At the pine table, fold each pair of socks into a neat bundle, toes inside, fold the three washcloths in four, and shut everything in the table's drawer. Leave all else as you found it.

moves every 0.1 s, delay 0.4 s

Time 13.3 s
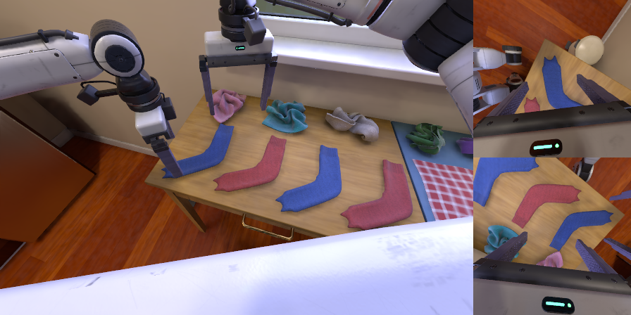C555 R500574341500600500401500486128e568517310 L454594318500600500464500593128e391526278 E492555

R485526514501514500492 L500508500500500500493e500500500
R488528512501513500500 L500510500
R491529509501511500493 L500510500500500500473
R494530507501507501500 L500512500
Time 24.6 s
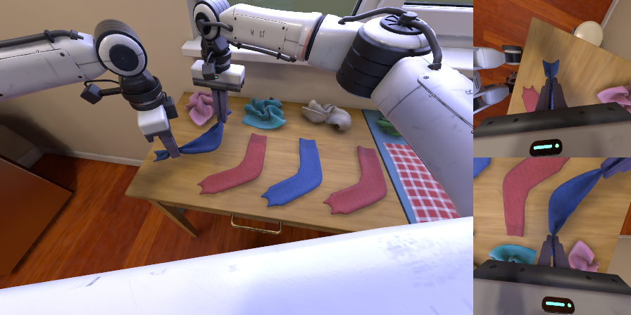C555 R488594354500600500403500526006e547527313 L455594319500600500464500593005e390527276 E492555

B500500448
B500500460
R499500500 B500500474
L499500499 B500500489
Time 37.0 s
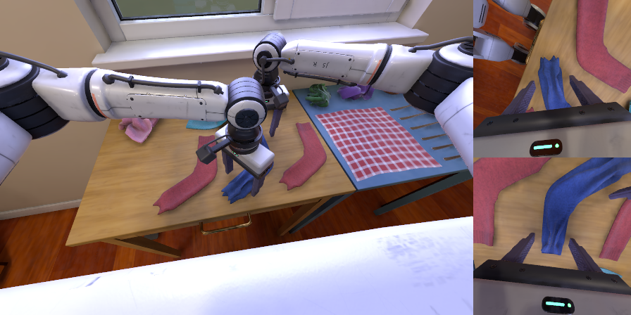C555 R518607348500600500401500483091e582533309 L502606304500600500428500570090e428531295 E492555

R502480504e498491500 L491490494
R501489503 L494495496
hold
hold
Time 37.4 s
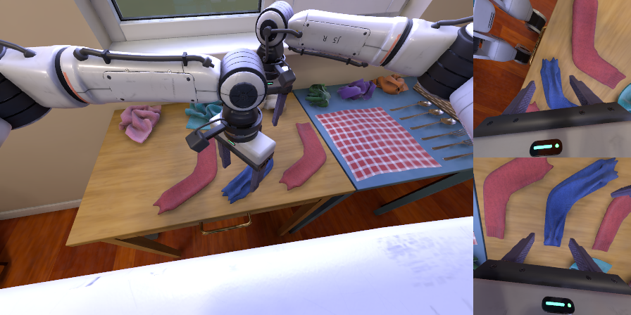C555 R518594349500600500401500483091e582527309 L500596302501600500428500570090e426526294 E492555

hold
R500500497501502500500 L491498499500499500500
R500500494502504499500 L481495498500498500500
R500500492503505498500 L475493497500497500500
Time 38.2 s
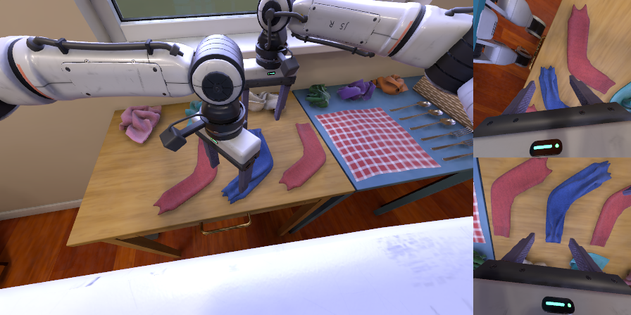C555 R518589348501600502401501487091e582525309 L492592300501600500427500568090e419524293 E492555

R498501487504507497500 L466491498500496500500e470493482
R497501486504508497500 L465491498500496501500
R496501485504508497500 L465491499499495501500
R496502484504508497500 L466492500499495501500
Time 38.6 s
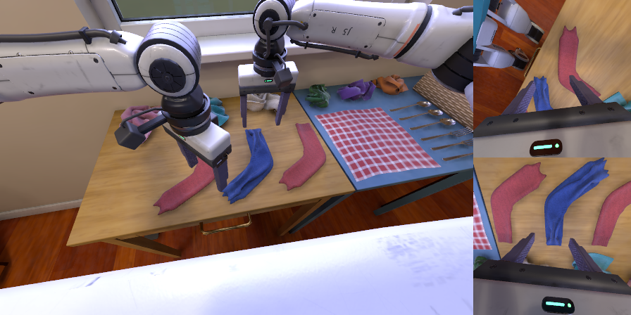C555 R518589344505600507400505497091e583524308 L479589299500600500423500564090e406523288 E492555

R496502483504508497500 L466493500500495500500
R495502483504509497500 L467493501500495500500
R494502482505509497500 L468494501500494501500
R494503481506509497500 L470496502500494501500
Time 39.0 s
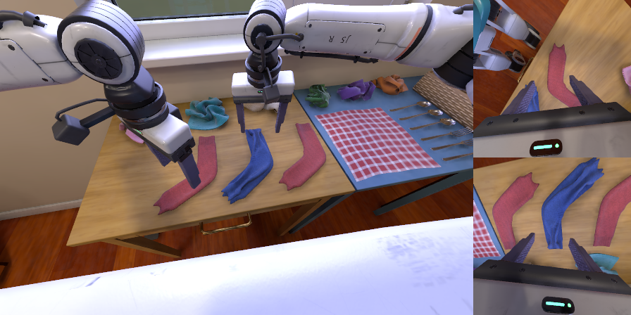C555 R517590337510599513401509510091e582522308 L463585298500600500419500558090e393521279 E492555

R495503482507510497497 L472496503500495501500
R493504482509510497500 L473497504500495500500
R492504482511509497500 L473497505500494500500
R491505481512509497500e472495503 L474498505500494501500
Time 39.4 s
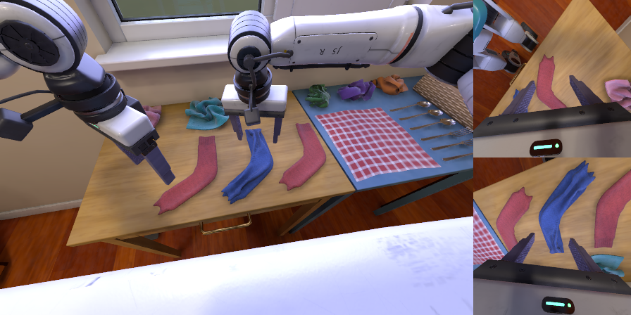C555 R514591329517597518404512524091e578521309 L449582299500600500414500551090e382522269 E492555

R491506481511510497500e466490501 L476498505500495501500
R490508481510510496496e459485498 L478498506500495500500
R489508481510509496494e456485495 L479498507500495500500
R489508481510509497500e455487492 L480498507500495500500
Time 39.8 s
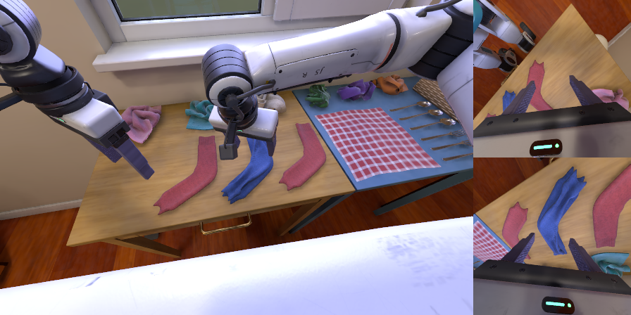C555 R511593321525592530409512539088e570520311 L437581300500600500410500543090e375523261 E492555

R489508481510508498500e455489489 L482498507500495501500
R489508482509508498500e456491486 L484499507500495501500
R489508482508508497500e457493484 L486499508500496500500
R490507484507507497500e463500486 L488499508500496500500
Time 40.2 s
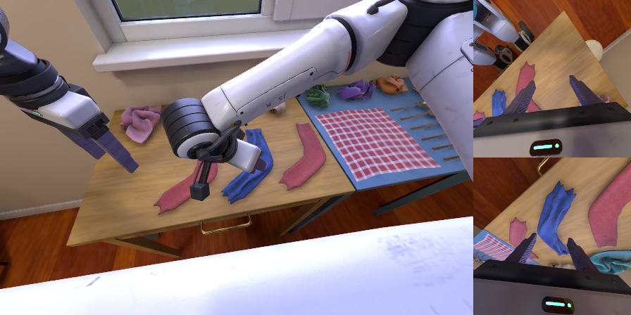C555 R507596313535584541416509554082e552514310 L427580303500600500407500536090e372524255 E492555

R491506486507505498497e472507490 L490500506500497500500
R495504492504503499500e487514498 L494500503
Re501517505 L498500501501499501500
R500501500e507518508
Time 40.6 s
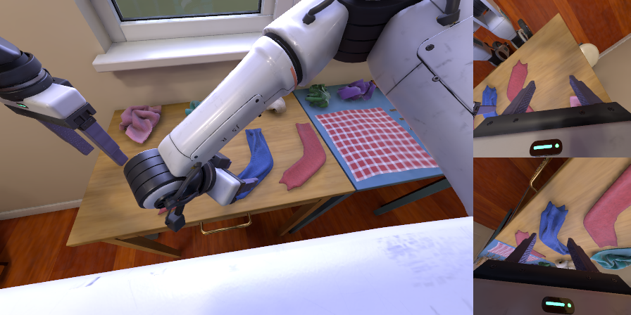C555 R502599305544576547424504565082e532510304 L420579306500600499405500530090e371525252 E492555

R498502496501501500500e499516503 L499500502500499500500
R495504492504503499500e488517497 L495500504
R494503492504503499500e488513496 L495500503500499500500
Re494507498 L498500501500499500500
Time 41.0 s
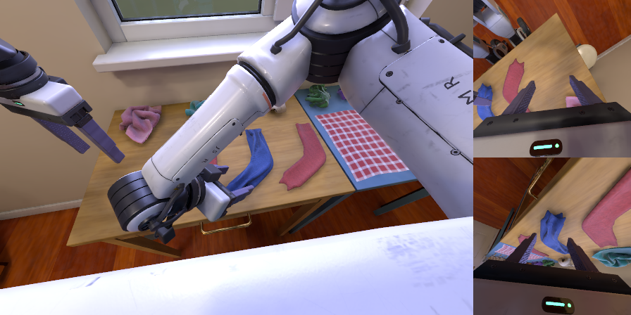C555 R500601302547573549427502568079e525515302 L418579308499600500404499527090e370525252 E492555

hold
hold
R501506500
R502510500
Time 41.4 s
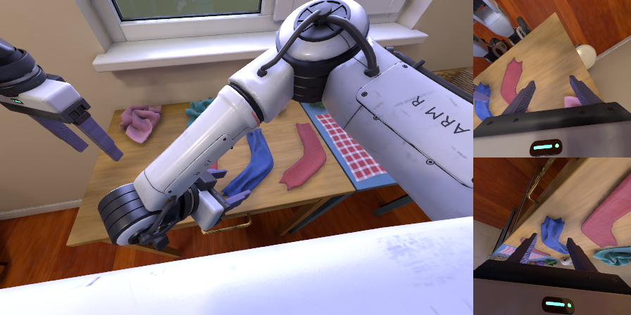C555 R498602299550571550429500570079e523522302 L417579309500600500403500526090e370525252 E492555

R502513500
R502515500e501514502
R501515500e501516502
R502512500
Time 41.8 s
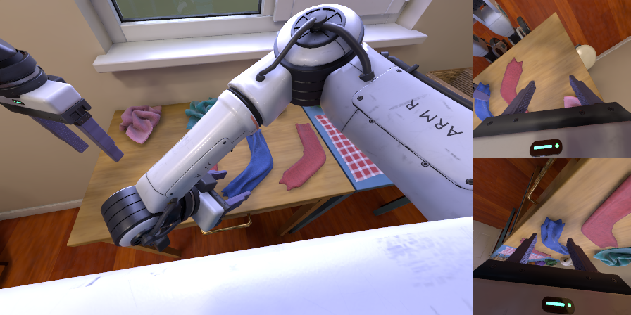C555 R499604299550571550429500570079e522524302 L417579309500600500403500526090e370525252 E492555

R501506500
R500502499
hold
hold
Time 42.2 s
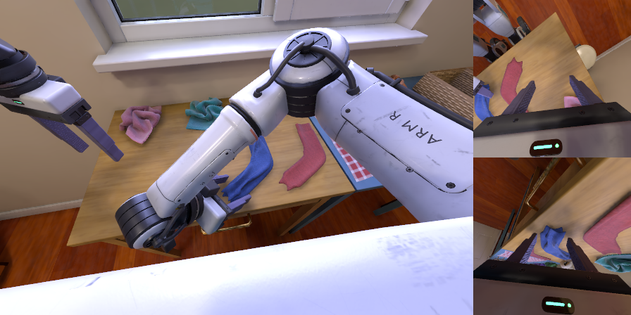C555 R499610299550571550429500570079e522529303 L417579309500600500403500526090e370525252 E492555

hold
hold
R500501500
hold
R500502500
hold
R500502500500500500488
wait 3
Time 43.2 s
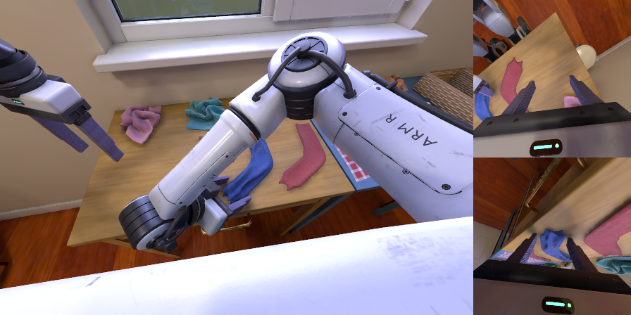C555 R499611299550571550429500570079e522530303 L417579309500600500403500526090e370525252 E492555

hold
hold
R500502501500500500489
hold
hold
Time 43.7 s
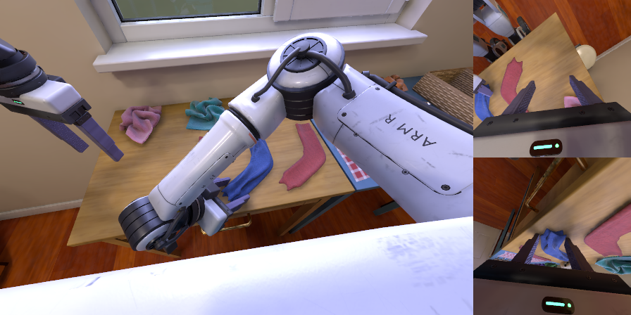C555 R499611299550570550429500570067e522530303 L417579309500600500403500526090e370525252 E492555

L500500501
R500502501499500500490
R500502501499500500490
R501502500500501500497
hold
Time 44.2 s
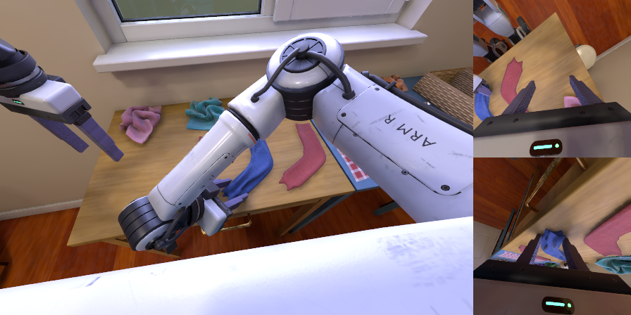C555 R499611299550570551429500570056e521530303 L417579309500600500403500526090e370525252 E492555

R501502500499500500490
L500500500
R501502500500500500490
hold
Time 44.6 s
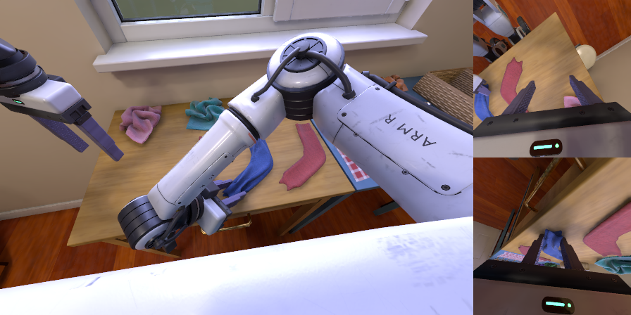C555 R499611299550570550429500571043e521530303 L417579309500600500403500526090e370525252 E492555

R501502500500500500497
hold
R501502501499500500490
hold
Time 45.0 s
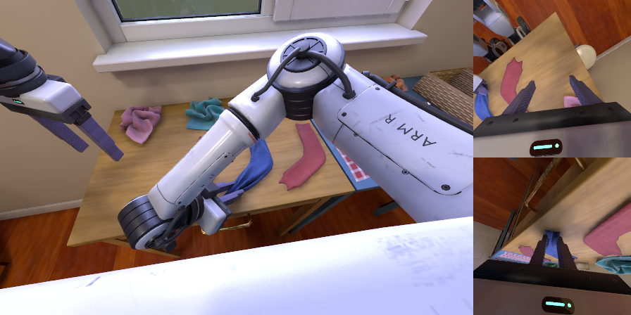C555 R499611299550570550429500571024e521530303 L417579309500600500403500526090e370525252 E492555

R501502500
hold
R501502500500500500494
R501502500500500500494
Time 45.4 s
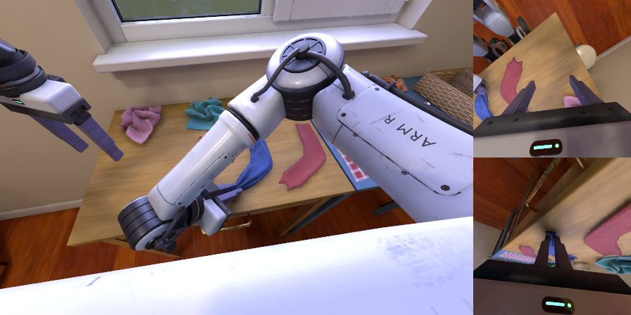C555 R499611299550570550429500571012e522530303 L417579309500600500403500526090e370525252 E492555

hold
hold
hold
hold
